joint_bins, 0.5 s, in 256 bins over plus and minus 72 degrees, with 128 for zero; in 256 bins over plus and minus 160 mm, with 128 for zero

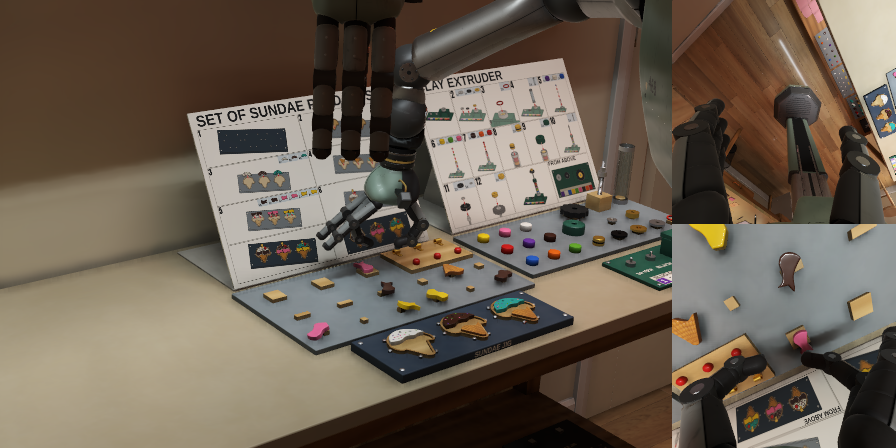R joints 43 81 -74 75 -54 2 67, 402 -633 55, 9 2 -100, 96 28 10, 35, tips 0 -27 129, 23 103 129, 0 26 131, -23 103 129. L joints 153 32 -127 114 -72 47 -108, 449 185 507, 0 0 -100, 0 -100 0, 126, tips 0 76 145, 23 -74 147, 0 -74 147, -23 -74 147. Torso joints 811. Base. Camera 434 1120 765, 3 -93 -36, -100 -4 4

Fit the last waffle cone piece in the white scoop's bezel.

111 144 127 153 145 117 228 72 128 128 128 128 128 128 128 128 128 128 128 128 128 128 128 128 128 128 128 255 128 128 128 128 128 128 128 128 128 128 128 128 128 128 128 128
